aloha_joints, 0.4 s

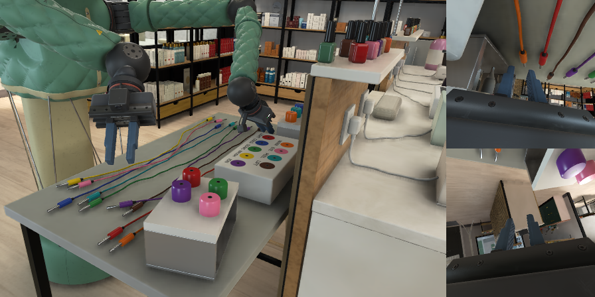R joints 115 39 -133 94 53 -72 -65, 962 -395 182, 56 -54 -62, 74 67 8, 24. L joints 99 28 -121 89 72 -98 -36, 868 251 44, 9 68 -73, -99 13 0, 24. Torso joints 616. Camera 1424 -696 425, -57 72 -39, 77 63 4
[1.722, 0.488, -2.107, 1.550, 1.256, -1.708, -0.633, 0.22, 2.011, 0.685, -2.317, 1.641, 0.933, -1.254, -1.128, 0.22, 0.616]

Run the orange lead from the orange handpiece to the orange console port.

[1.722, 0.489, -2.107, 1.553, 1.256, -1.709, -0.629, 0.22, 1.837, 0.607, -2.292, 1.517, 0.972, -1.354, -1.032, 0.22, 0.617]
